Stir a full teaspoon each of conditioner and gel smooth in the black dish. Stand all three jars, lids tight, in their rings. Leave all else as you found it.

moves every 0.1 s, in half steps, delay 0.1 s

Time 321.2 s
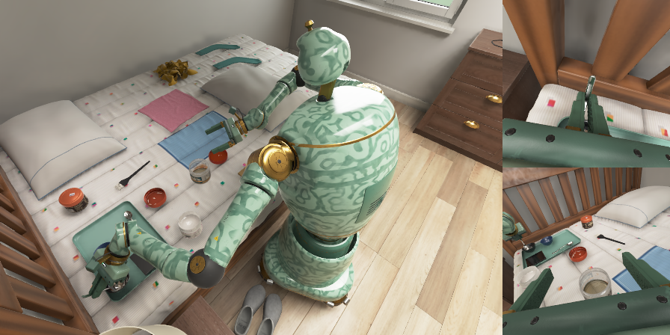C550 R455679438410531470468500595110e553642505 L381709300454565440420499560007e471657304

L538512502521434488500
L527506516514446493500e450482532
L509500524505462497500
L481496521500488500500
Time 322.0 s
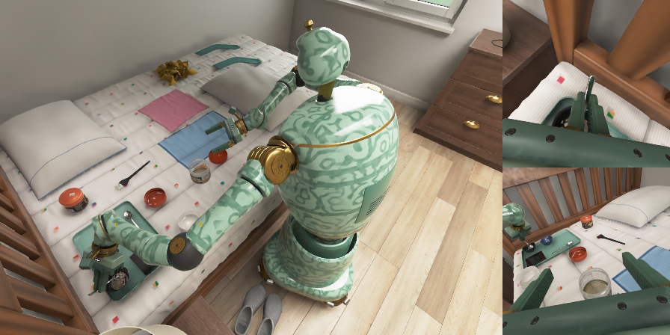C550 R455680438410531469468500595110e553642505 L381712305475576440408501540007e458653312

L495494487497554503500
L505490475490508506500
L517486469483462513500
L521480480470440516500
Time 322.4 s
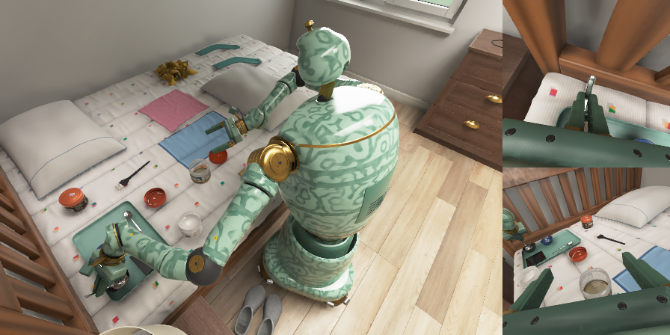C550 R455679438410531470468500595110e553642505 L381711301462571441416500554007e468658306

L518476494462438516500
L502478500471452512500
L487486501489470506500
L477498503509496498500
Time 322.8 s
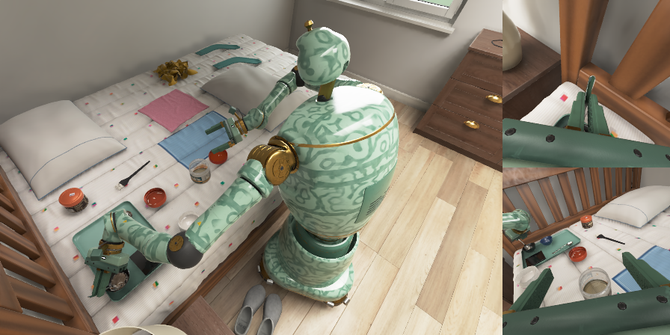C550 R455680438410531470468500595110e553642505 L383708301480555419403500524007e457655314

L472508508522522494500
L470514516526546491500e532492464
L471514522524558491500
L481506514515540495500
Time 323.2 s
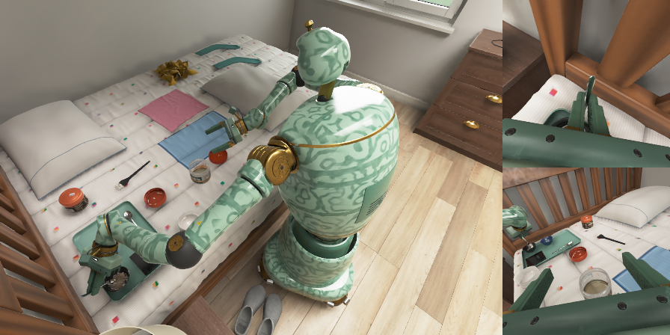C550 R455679438410531469468500595110e553642505 L376711304466569437412501548007e459654312

L491500504506516499500
hold
hold
hold
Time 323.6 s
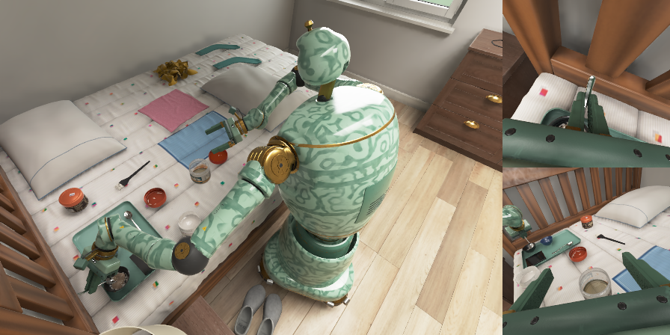C550 R455679438410531469468500595110e553642505 L375711304462571441416499554007e461655310

hold
L497504514505528495500
L494508527510552490500
L505506524508550493500
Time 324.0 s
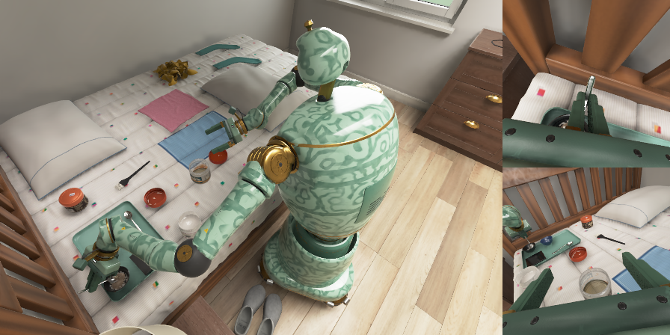C550 R455680438410531469468500595110e553642505 L374712306457574448424500565007e463655309

L515500514504534499500
L525500489502508500500
L528498467498482502500
L525494458493458505500
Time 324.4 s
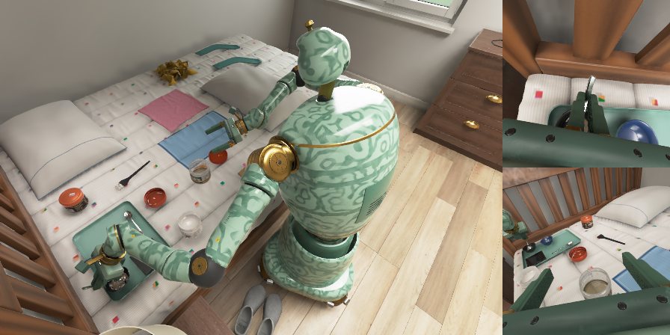C550 R455679438410531469468500595110e553642505 L378712306451575456433500574007e472659304

L523488460485442511500
L520482476474436517500
L518476492463436519500
L504478501470450514500
